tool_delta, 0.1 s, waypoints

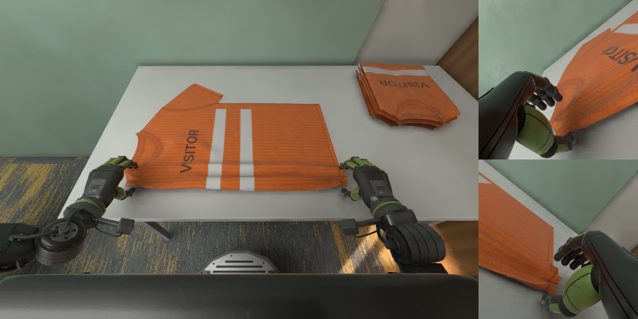R 305 483 259, 0 85 52, 1 -52 85, 54, tips 15 13 124, 21 81 126, 4 82 125, -12 82 122, -27 83 109. L -309 483 261, 0 85 52, -1 52 -85, 53, tips 15 -13 124, 21 -81 125, 4 -81 125, -12 -82 122, -27 -83 109. Base. Head 0 56. Camera 1317, 0 83 56, 100 0 0

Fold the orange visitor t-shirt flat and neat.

R494497493501500500502t500499500i500501500m500501500r500501500l500502500 L494506491498500500502t500501500i500499500m500499500r500499500l500498500 B500500500
